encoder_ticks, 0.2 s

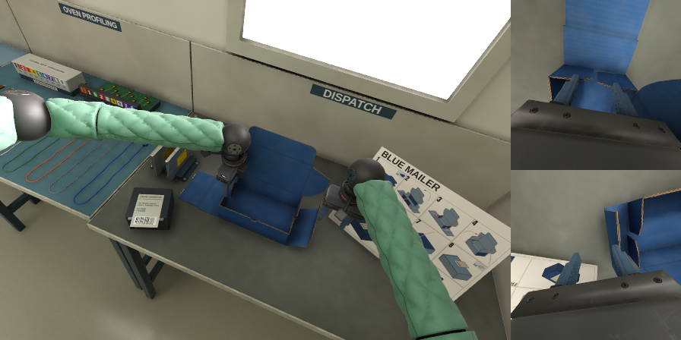R joints 54 37 -61 84 65 -92 28, 856 -236 128, -4 5 -100, -21 98 5, 58. L joints 59 31 -77 89 64 -86 -27, 804 98 84, 0 0 -100, 99 13 0, 60. Torso joints 899. Base. Camera 321 -195 808, 61 27 -74, 53 -84 13
2668,2465,1353,3009,2787,999,2364,58,2720,2403,1177,3064,2774,1071,1744,60,899,0,0,2048

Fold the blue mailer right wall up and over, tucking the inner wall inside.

2638,2460,1388,3017,2824,1042,2375,74,2716,2402,1174,3060,2771,1075,1744,60,899,0,0,2048
